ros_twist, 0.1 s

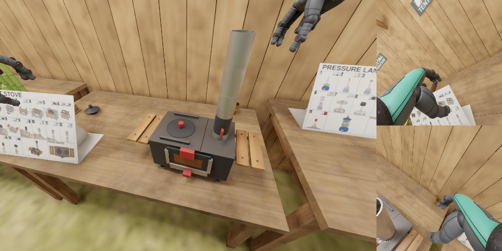R 612 -287 474, 1 22 -97, 100 -8 -1, 70, tips 15 4 124, 24 89 126, 6 89 125, -10 40 66, -22 40 59. L 557 418 376, 47 -1 -88, -88 0 -47, 66, tips 15 -6 124, 24 -87 125, 6 -87 125, -10 -40 66, -22 -39 60. Base. Head -3 26. Camera 202 -5 537, 76 -4 -65, -5 -100 1

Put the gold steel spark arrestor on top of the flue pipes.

right_twist: {linear: {x: 0.017, y: -0.067, z: -0.215}, angular: {x: 0.18, y: -0.04, z: -0.32}}
right_gripper: {position: 0.070}
right_thumb: {thumb_x: 0.000, thumb_y: 0.000, thumb_z: 0.000}
right_index: {index_x: 0.000, index_y: 0.000, index_z: 0.000}
right_middle: {middle_x: 0.000, middle_y: 0.000, middle_z: 0.000}
right_ring: {ring_x: 0.000, ring_y: 0.000, ring_z: 0.000}
right_little: {little_x: 0.000, little_y: 0.000, little_z: 0.000}
left_twist: {linear: {x: 0.000, y: 0.000, z: 0.000}, angular: {x: 0.00, y: 0.00, z: 0.00}}
left_gripper: {position: 0.066}
left_thumb: {thumb_x: 0.000, thumb_y: 0.000, thumb_z: 0.000}
left_index: {index_x: 0.000, index_y: 0.000, index_z: 0.000}
left_middle: {middle_x: 0.000, middle_y: 0.000, middle_z: 0.000}
left_ring: {ring_x: 0.000, ring_y: 0.000, ring_z: 0.000}
left_little: {little_x: 0.000, little_y: 0.000, little_z: 0.000}
cmd_vel: {linear: {x: 0.000, y: 0.000}, angular: {z: 0.00}}
head: {pan: 0.00, tilt: 0.00}
